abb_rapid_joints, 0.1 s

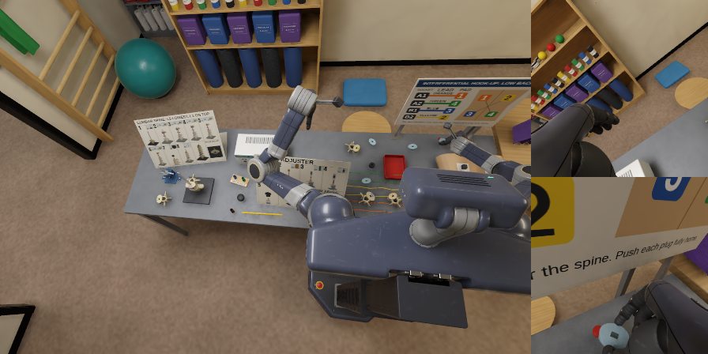R joints 43 72 -123 53 38 -30 117, 651 -376 45, 29 24 -93, 63 -78 0, 16, tips 16 24 125, 15 65 125, 6 44 65, -10 41 58, -22 41 53. L joints 49 83 -34 100 62 -116 27, 482 290 484, 0 0 -100, -100 0 0, 96, tips 15 12 123, 21 -106 124, 4 -106 125, -13 -107 122, -28 -104 102. Torso joints 638. Base. Camera -126 268 1305, 38 17 -91, 12 -98 -14
T_ROB_R: MoveAbsJ [43.5,71.7,-122.7,53.0,37.5,-30.0,117.0], vmax, fine, tool0;
T_ROB_R: g_MoveTo 16.2;
T_ROB_R: Set_thumb [15.6,23.6,124.5];
T_ROB_R: Set_index [14.9,65.4,125.2];
T_ROB_R: Set_middle [6.5,44.2,64.8];
T_ROB_R: Set_ring [-10.1,40.7,57.7];
T_ROB_R: Set_little [-21.6,41.4,52.7];
T_ROB_L: MoveAbsJ [49.3,82.6,-34.1,99.6,61.8,-115.7,26.8], vmax, fine, tool0;
T_ROB_L: g_MoveTo 96.0;
T_ROB_L: Set_thumb [15.0,12.0,123.1];
T_ROB_L: Set_index [21.1,-105.7,124.2];
T_ROB_L: Set_middle [4.0,-106.2,125.3];
T_ROB_L: Set_ring [-12.5,-106.9,121.6];
T_ROB_L: Set_little [-28.1,-104.4,102.2];
Set_torso [638.0];
Set_base [0.0,0.0,0.0];

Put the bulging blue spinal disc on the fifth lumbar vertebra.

T_ROB_R: MoveAbsJ [49.1,78.4,-122.1,65.7,38.7,-35.5,117.3], vmax, fine, tool0;
T_ROB_R: g_MoveTo 1.0;
T_ROB_R: Set_thumb [15.6,29.1,123.6];
T_ROB_R: Set_index [15.3,59.8,124.1];
T_ROB_R: Set_middle [6.0,44.2,66.3];
T_ROB_R: Set_ring [-10.1,41.8,59.2];
T_ROB_R: Set_little [-21.0,40.9,52.9];
Set_base [0.0,0.2,0.0];
